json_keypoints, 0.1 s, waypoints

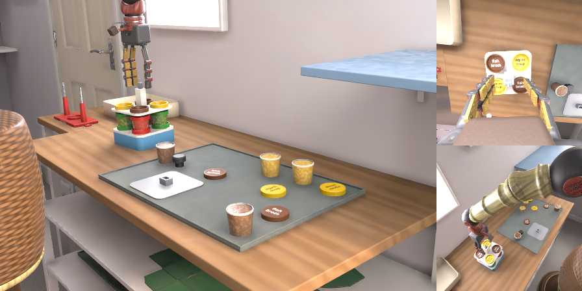R 649 234 1003, 0 0 -100, 11 -99 0, 72. Base. Camera -173 -1149 1259, 61 74 -29, 76 -64 -4
{"arm": {"points": [648.7, 234.0, 1123.2, 644.1, 279.7, 1003.2, 654.2, 188.4, 1003.2]}, "base": [0.0, 0.0, 0.000]}

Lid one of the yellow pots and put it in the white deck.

{"arm": {"points": [643.5, 212.0, 1173.2, 638.8, 257.9, 1053.3, 648.9, 166.6, 1053.1]}, "base": [0.6, -0.1, 0.000]}
